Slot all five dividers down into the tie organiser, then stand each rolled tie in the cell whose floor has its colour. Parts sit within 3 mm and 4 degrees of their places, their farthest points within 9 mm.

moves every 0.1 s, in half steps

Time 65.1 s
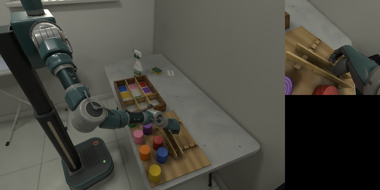C539 R543687394509600504594490533010t515534624i524559625m506559625r490541566l479539559e454601346

R498518501
R498510501
hold
R496498500
hold
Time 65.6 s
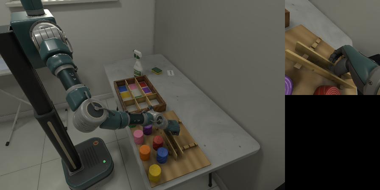C539 R543689394509600504594490533010t515534624i524559625m506559625r490541566l479539559e454603347

hold
hold
R497500502t500502500i500498500m500497500
Rt500504500i500495500m500495500
Rt500504500m500495500
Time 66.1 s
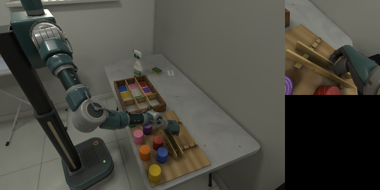C539 R543690394509600503594490533005t515537624i524556625m506556625r490541566l479539559e454603347

Rt500504500i500495500m500495500
Rt500499500i500495500m500499500
Rt500503499i499499499m500498499
Rt501509497i499498498m500497498r500500498l500500499
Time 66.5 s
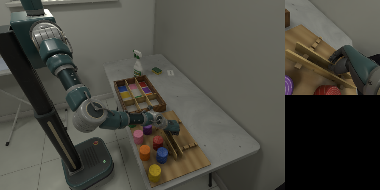C539 R543690394509600503594490533003t515536625i524554625m506554625r490541566l479539559e454603347

Rt501515495i498497498m499495497r500500497l500500497
R497494499i499495498m499494497l501500497
R496486500t501512496r500500497
R496476500i499494498r500500497l501501498
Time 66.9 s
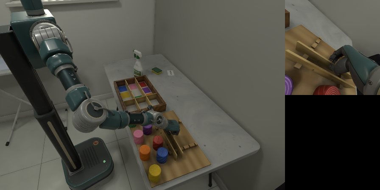C539 R543688394509600503594490533001t515538624i524554625m506554625r490540562l479539556e454602347

R497464502l501501498
R498446501r500500497l500500498
R498434501l500500498
R496428500
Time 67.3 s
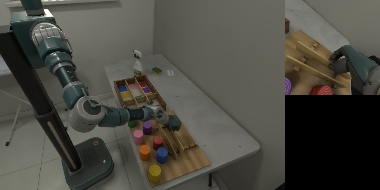C539 R543678394509599503594490533001t515538624i524554625m506554625r490540559l479540553e454596343

R497434502r500501497l500501498
R497450502
R498466501
hold
